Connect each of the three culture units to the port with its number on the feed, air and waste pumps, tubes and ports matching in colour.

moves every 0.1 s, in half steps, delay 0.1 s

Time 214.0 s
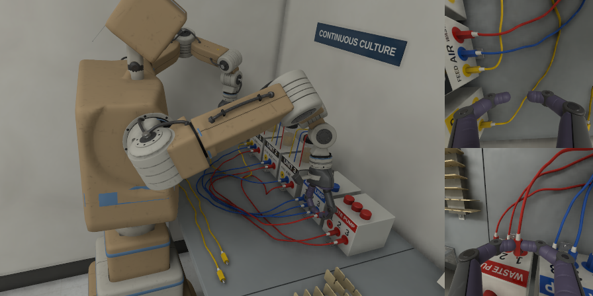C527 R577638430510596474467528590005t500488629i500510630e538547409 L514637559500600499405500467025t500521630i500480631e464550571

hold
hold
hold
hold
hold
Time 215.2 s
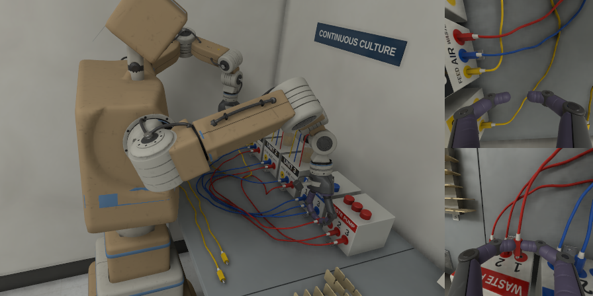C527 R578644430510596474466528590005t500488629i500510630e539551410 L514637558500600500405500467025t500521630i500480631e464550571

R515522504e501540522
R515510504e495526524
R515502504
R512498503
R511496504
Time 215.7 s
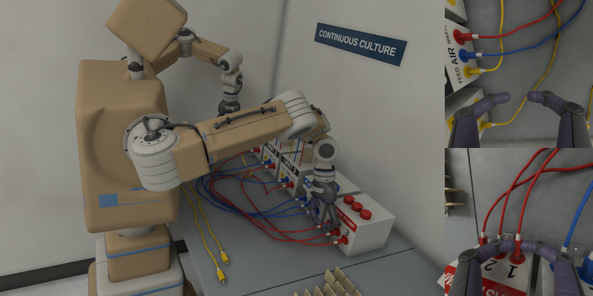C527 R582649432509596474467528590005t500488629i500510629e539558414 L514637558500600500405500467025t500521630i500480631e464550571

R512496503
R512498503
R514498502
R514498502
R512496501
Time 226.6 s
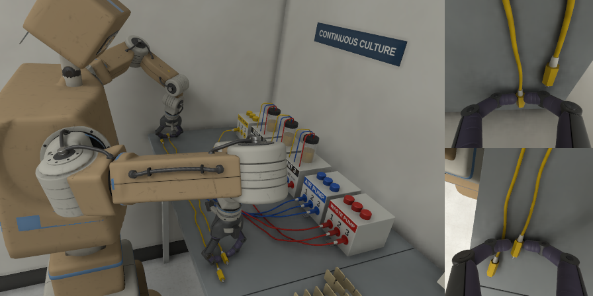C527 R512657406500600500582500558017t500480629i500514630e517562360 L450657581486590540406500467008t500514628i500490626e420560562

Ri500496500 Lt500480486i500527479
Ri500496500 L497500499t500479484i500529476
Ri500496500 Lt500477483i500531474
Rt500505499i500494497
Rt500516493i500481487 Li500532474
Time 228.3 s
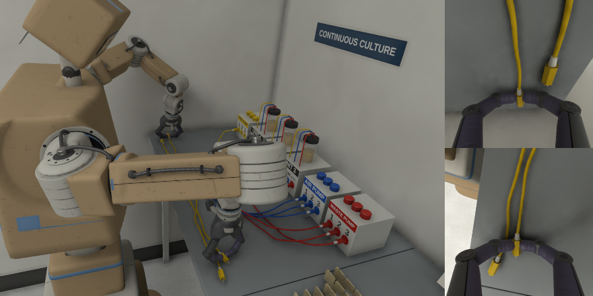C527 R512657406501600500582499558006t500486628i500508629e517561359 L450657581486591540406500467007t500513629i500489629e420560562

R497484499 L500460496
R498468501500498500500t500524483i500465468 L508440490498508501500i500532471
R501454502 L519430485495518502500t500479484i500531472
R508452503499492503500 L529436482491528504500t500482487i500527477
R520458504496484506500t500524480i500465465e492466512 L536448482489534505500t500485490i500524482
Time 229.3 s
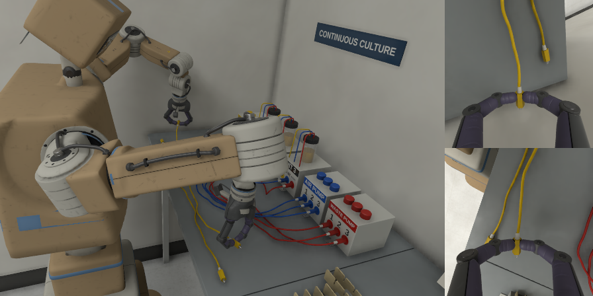C527 R519645408496600496569506572005t500486630i500508631e515553363 L462638575495594533400493505007t500513629i500490630e419550559

R531486506494474505500 L540496482491538509500
R531486506495474504500 L542498481491538509500e541492479
R530486504495476502500 L539498480492538510500
R530486504495476502500 L539496480493538510500
R532488503493476503500 L539498480493538510500
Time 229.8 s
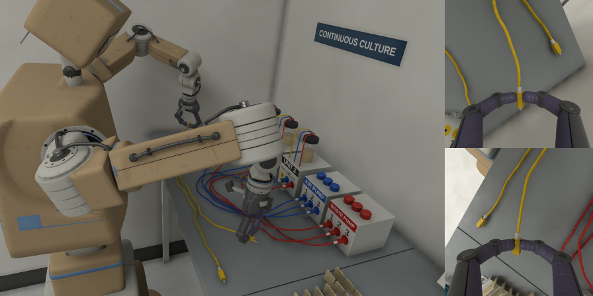C527 R527642410493599489552513585005t500486630i500508631e514550371 L473638571497596526408487538007t500513629i500490630e427548555

R533488505493476503500 L544498480494538511500
R530488504492476501500 L544498480497538512500
R528488503492478501500 L541496479497538512500
R522488501494480501500 L537496481498534510500
R516490502496486502500 L530496484499528507500
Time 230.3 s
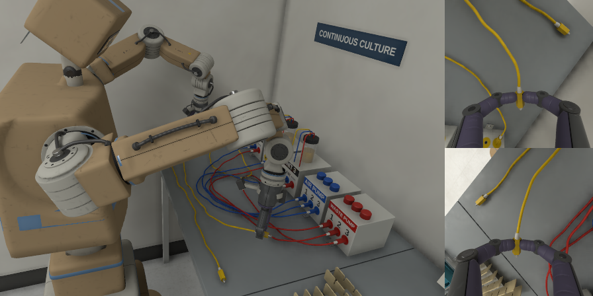C527 R536639411493598481532520592005t500486630i500508631e511550383 L484638566495597523428480566007t500513629i500490630e438548548

R511492500498490501500 L522498486499520507500
R504496500 L511498491500512504500
R501498497499498498500
R497498497
hold
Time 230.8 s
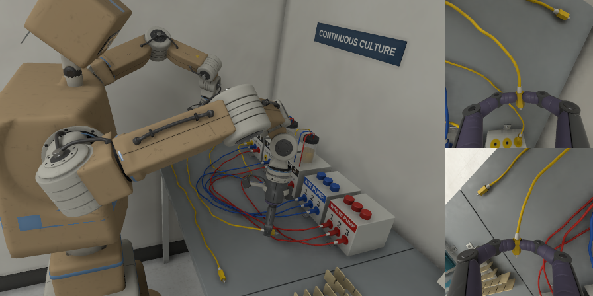C527 R539638412494597478525522594005t500486630i500508631e509550387 L489638564493597523440478577007t500513629i500490630e444549544

hold
hold
hold
R496500495
hold
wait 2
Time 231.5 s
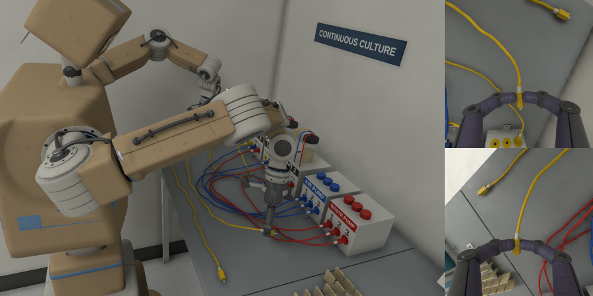C527 R538639412495597478525522594005t500486630i500508631e509550387 L489638564493597523440478577007t500513629i500490630e444549544

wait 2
Lt500490494i500517487 B502501500
B508504500
B516509500
B524514500
B531519501
B536521501
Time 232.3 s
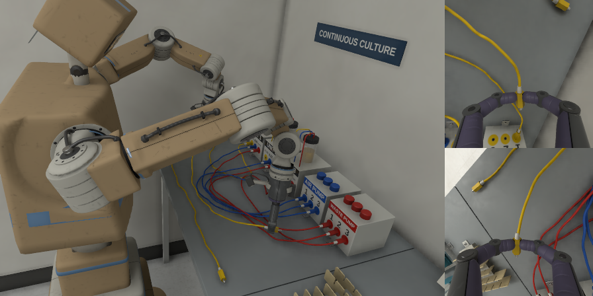C527 R543639416495598479525522594005t500486630i500508631e514550392 L493638569494597523440478577007t500513629i500490629e448549548

B540523501
B541523500
B539522501
B535520501
B529517501
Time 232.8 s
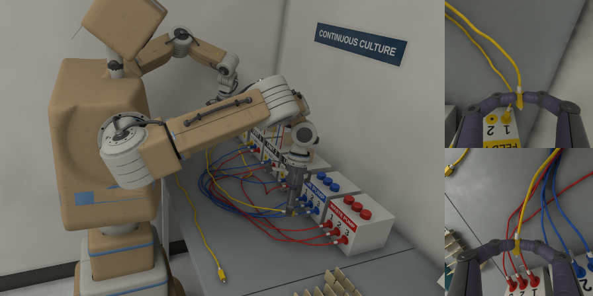C527 R557639435495597478525522594005t500486630i500508631e528550410 L508639587493597523440478577007t500513629i500490629e462549566

B522513500
B514508500
hold
hold
hold
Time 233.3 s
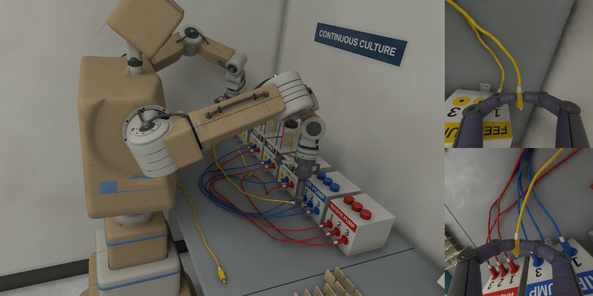C527 R564639444495597478525522594005t500486630i500508631e536549418 L515638596493597523440478577007t500513629i500490629e469548575

hold
hold
hold
hold
hold
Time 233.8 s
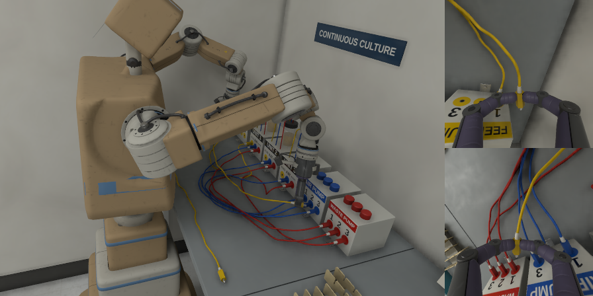C527 R564639443495597478525522594005t500486630i500508631e535550418 L515638595493597523440478577007t500513629i500490629e469549575

hold
hold
R498498496500496500500 L502496490501504502500
R497498497498494501500 L504496480500510504500
R497498497496490502500 L509496467501518506500
R497496499496486502500 L513498457501524508500
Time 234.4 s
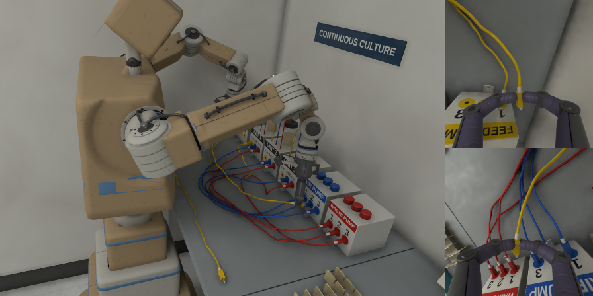C527 R564639443495597477522523595005t500486630i500508631e535550419 L515638593492597523444477579007t500513629i500490629e470548574

R499496498496484502500 L517498451500528509500
R498498496496484500500 L517498451500528509500
R497498497496486500500 L512496459501522508500
R497498497496490502500 L508496470501516506500
R497498497498494501500 L503496483
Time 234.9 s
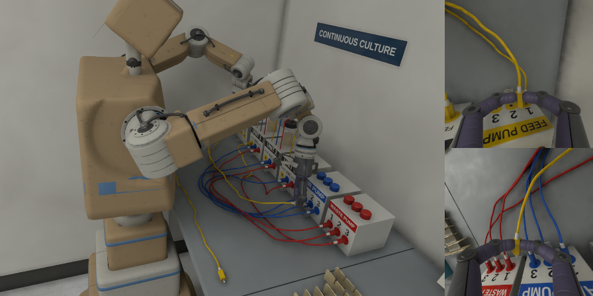C527 R564638443498596473509527596005t500486630i500508631e534549422 L520638583491596526464473589007t500513629i500490629e476548567

L499498494500504500500
hold
hold
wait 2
Lt500490495
L499502498
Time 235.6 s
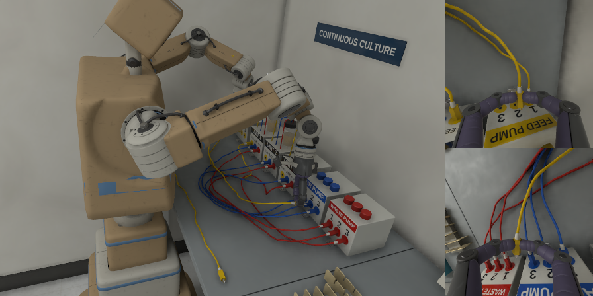C527 R564638443498596472508528596005t500486630i500508631e533549423 L520638582491596526467473590007t500513629i500490629e477548565

L499514498
L502528499
L506540499
L511540500
L514526502
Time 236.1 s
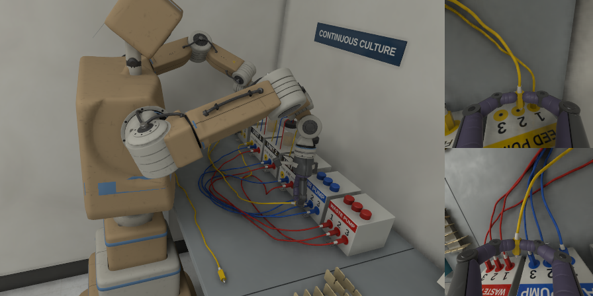C527 R564638443498596472508528596005t500486630i500508631e533550423 L521645582491596526467472590007t500513629i500490629e479552565

L517512503
L515502504
L512498503
L511496504
L511496504t500489494i500519485
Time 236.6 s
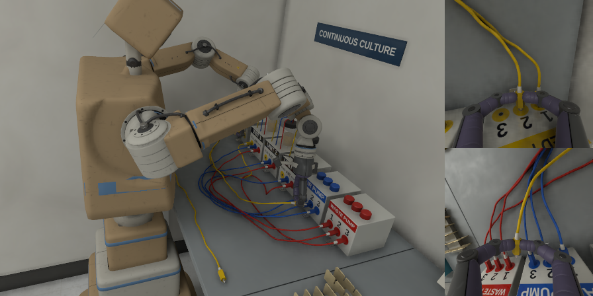C527 R564638443498596473508528596005t500486630i500508631e533549423 L525648583490596526467473590007t500513629i500490629e483557562

L512496503t500487492i500522482
L512496503t500484490i500525478
L513496505t500482488i500527475
L515496504t500480486i500530472
L515496504t500477482i500531472
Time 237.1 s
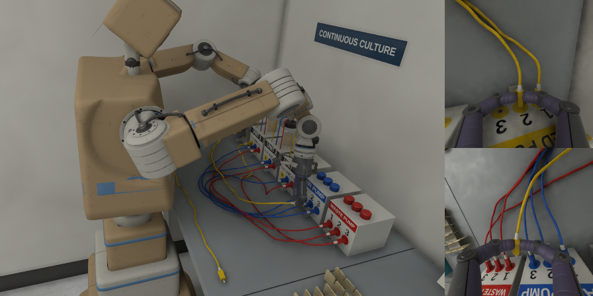C527 R564638443498596473508528596005t500486630i500508631e533550423 L527648584490596526467473590006t500513630i500490629e484558560

L515496504
L510496502
L510496502
hold
hold
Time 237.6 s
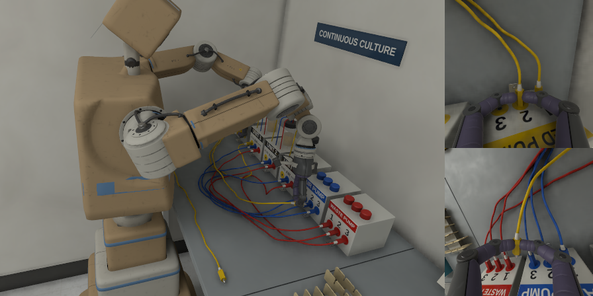C527 R564638443498596473508528596005t500487630i500508631e533550423 L528648584490596526466472590006t500512630i500490629e485560558

hold
L502496499
L494496496
L492496497
hold
hold
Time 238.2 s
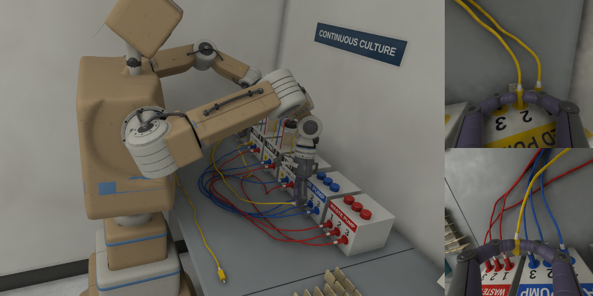C527 R565639443498596472508528596005t500487630i500508631e533550423 L528648584491596526467472590006t500512630i500490629e484558560

L494496496
R497496497
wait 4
Lt500481485i500527478
Lt500492495i500512493
Lt500501500i500500501
Lt500503500i500497500
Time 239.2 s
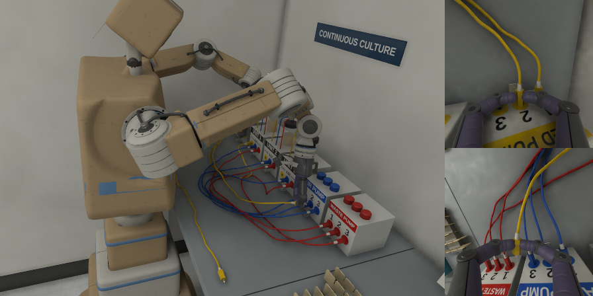C527 R564638443498596472508528596005t500487630i500508631e533549423 L528648584491596526467473590006t500512630i500490630e484558560

Lt500505500i500495500
Lt500508500i500490500
Li500492501
Lt500503500i500495501
hold
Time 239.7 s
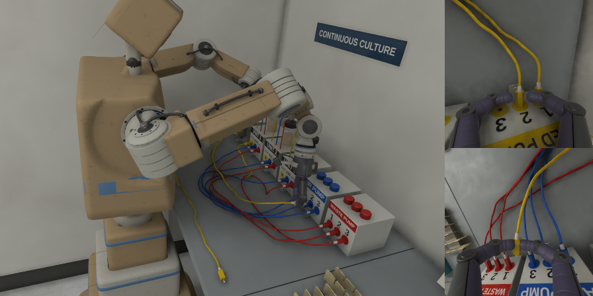C527 R564638443498596472508528596005t500487630i500508631e533549423 L527648584491596526467473590023t500521630i500482630e484558560

Rt500524481 Lt500499500
L497494497
L497480493
L495464485500498500500
L496450467498492501500
R496498495 L499446448497482499500
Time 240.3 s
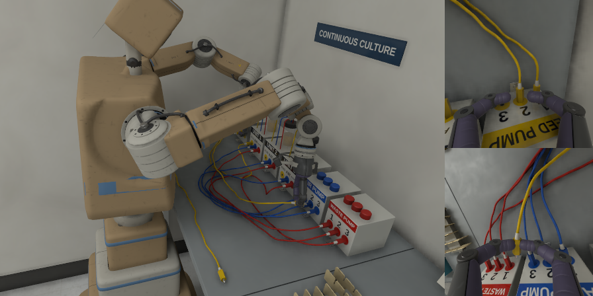C527 R564638443498596472508528596004t500487630i500508631e533549423 L527644582491596526466473590024t500521630i500480631e483556560

L503454433495472498500
L504470426492466497500
R498498496 L505480423492464497500e516496462
L506482425494464496500e514490458
L508480424493462494500e512484457
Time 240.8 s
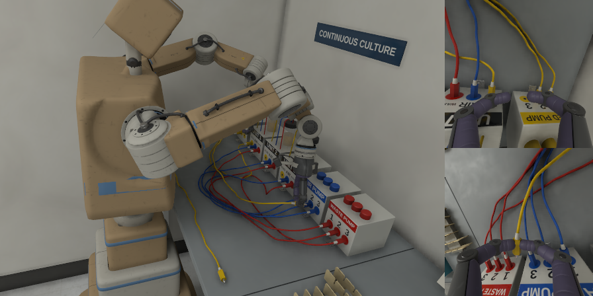C527 R564638443498596472508528596004t500487630i500508631e533549423 L529635565488598518443478579024t500521630i500480631e485551554

R496498495 L509480423493462494500e510490463
L512478424492462493500e510492465
L513480426492462493500e512496464
L513482426493462494500e509498465
L514480428494462492500e509494465
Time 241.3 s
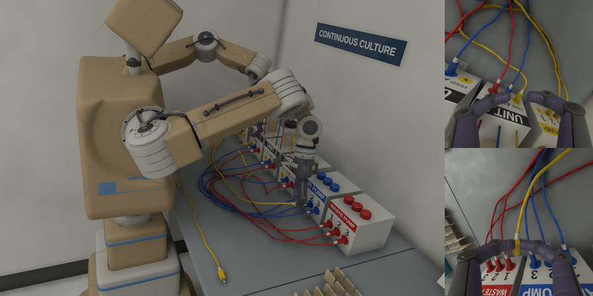C527 R564638443498596473508528596004t500487630i500508631e534549422 L533631546489599508419486556024t500521630i500480631e487547545

R497496497 L513480426496462491500e506494469
L510480425496462491500e506494469
L509480423496462491500e506496469
R497498497 L508480426496462491500e504494470
L508482426496462491500e504492465
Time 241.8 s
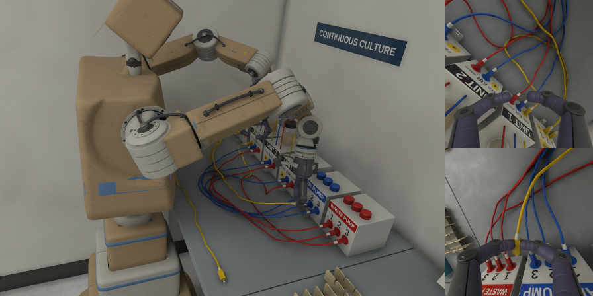C527 R564638442498596473508528596004t500487630i500508631e534549422 L537626527494600502404494527024t500521630i500480631e488544538

R496498495 L508482431499464492500
L505484443499472494500
L503488457499478494500
L501492478498488496500
hold
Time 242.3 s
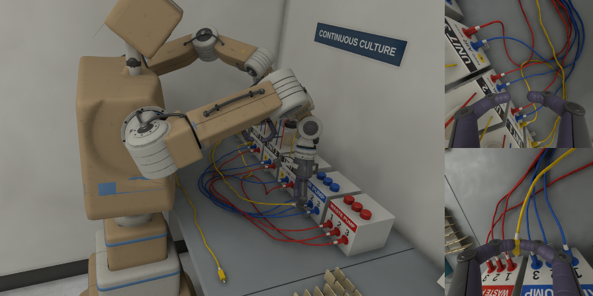C527 R564638442498596473508527596004t500487630i500508631e534549422 L540623512500600501400500502024t500521630i500480631e488543531

hold
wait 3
R496496502 L495500502
hold
L495498502
R496496500
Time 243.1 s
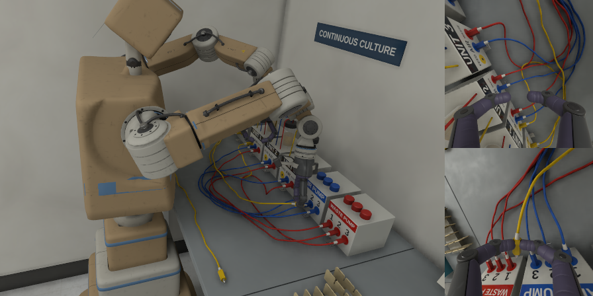C527 R564638442498596473508527596004t500487630i500508631e534549422 L540623512500600500400500501024t500521630i500480631e488543531

hold
hold
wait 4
B500504507
Rt500523482i500465464 B500512521
B500521538
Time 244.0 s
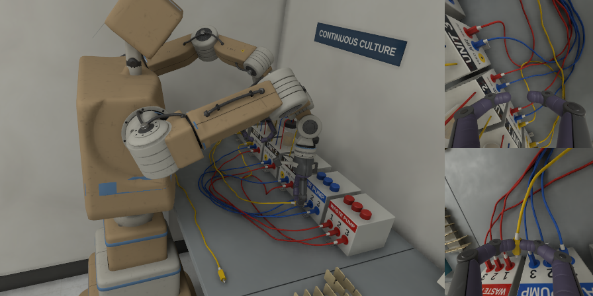C527 R564638444498596473506527596004t500487630i500508631e534549423 L539623514500600500400500500024t500521630i500480631e488543532

B500528552
B500534564
B499538570
B499541575
B499540572
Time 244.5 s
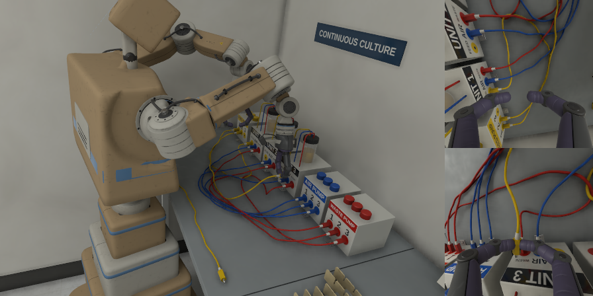C527 R557638486504596473486527595004t500487630i500508631e532549455 L518623548500600500402500479024t500521630i500480631e467543553

B499536566
B499532558
B500524544
B500515527
hold
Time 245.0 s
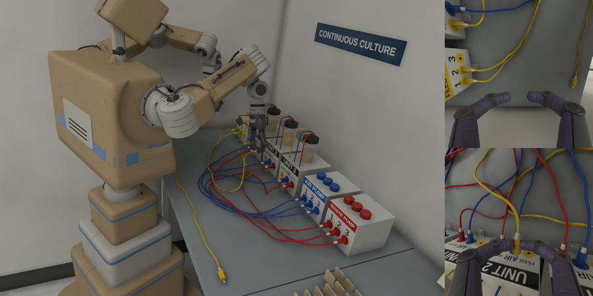C527 R542638523509596474468528590004t500487630i500508631e523549490 L491623577500600500408500460024t500521630i500480631e438543573

hold
hold
hold
hold
hold
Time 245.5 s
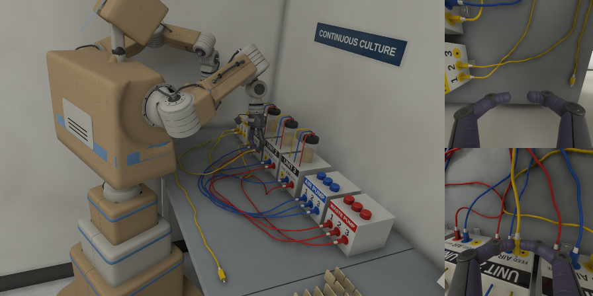C527 R542638524509596474467527590004t500487630i500508631e522549493 L490623578500600500409500459024t500521630i500480631e435543574

hold
hold
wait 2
L499498512500496500500
L499498527500490500500
R499498498 L501498546500484500500
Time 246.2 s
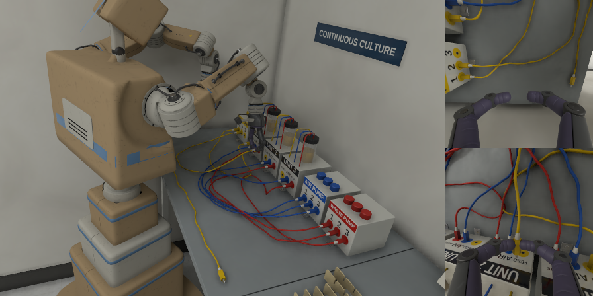C527 R541638524509596474467527590004t500487630i500508631e522549493 L490623578500600500409500458024t500521630i500480631e436543573

L503498556500480500500
L501498552501480497500
L501496541501484497500
R497498497 L496496521
hold
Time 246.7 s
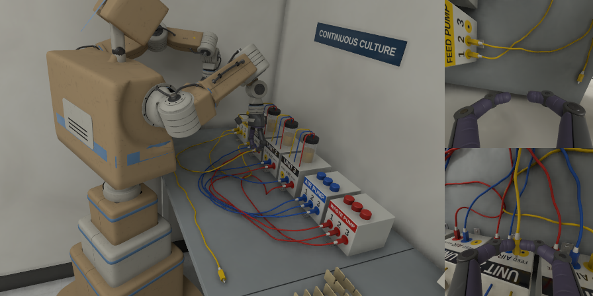C527 R542638525509596474467528590004t500487630i500508631e522549493 L492623591500600500416500445024t500521630i500480631e438547573

L496498500
hold
hold
hold
hold
L494500496
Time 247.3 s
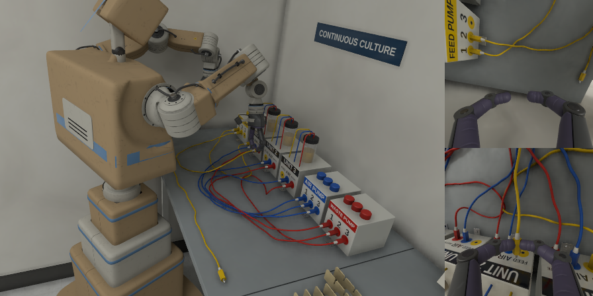C527 R542638524509596474467527590004t500487630i500508631e522549493 L492623592500600500417500444024t500521630i500480631e438548572

L491500495
hold
hold
hold
R499508498
R501522502
